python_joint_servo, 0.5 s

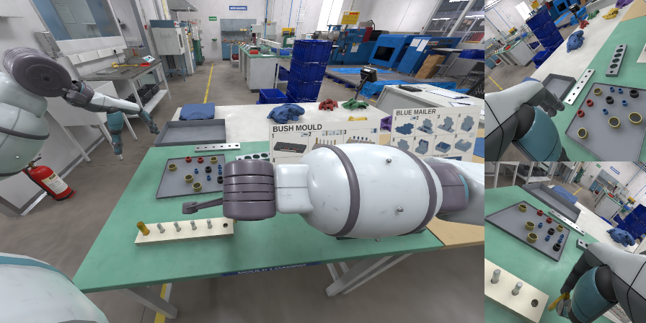R joints 115 16 -91 133 48 -89 87, 465 177 959, 0 0 -100, 86 51 0, 0, tips 22 44 153, 24 73 154, 9 54 86. L joints 6 65 54 124 75 -90 13, 497 569 1081, 0 0 -100, -100 0 0, 119, tips 21 14 152, 30 -130 154, 6 -130 154. Torso joints 413. Base. Head 26 39. Camera 221 38 1375, 70 33 -64, 43 -90 0
right.servo_j([2.006, 0.281, -1.597, 2.324, 0.841, -1.549, 1.515])
right.gripper.move(0.000)
right.move_thumb(0.022, 0.044, 0.153)
right.move_index(0.024, 0.073, 0.154)
right.move_middle(0.009, 0.054, 0.086)
left.servo_j([0.112, 1.135, 0.947, 2.172, 1.318, -1.579, 0.233])
left.gripper.move(0.119)
left.move_thumb(0.021, 0.014, 0.152)
left.move_index(0.030, -0.130, 0.154)
left.move_middle(0.006, -0.130, 0.154)
torso.move(0.413)
base.move(0.000, 0.000, 0.000)
head.move(0.447, 0.689)

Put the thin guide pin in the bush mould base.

right.servo_j([2.027, 0.584, -1.575, 2.370, 0.895, -1.390, 1.311])
right.gripper.move(0.001)
right.move_thumb(0.023, 0.054, 0.150)
right.move_index(0.026, 0.064, 0.151)
right.move_middle(0.009, 0.055, 0.080)
left.servo_j([0.112, 1.136, 0.948, 2.172, 1.318, -1.580, 0.233])
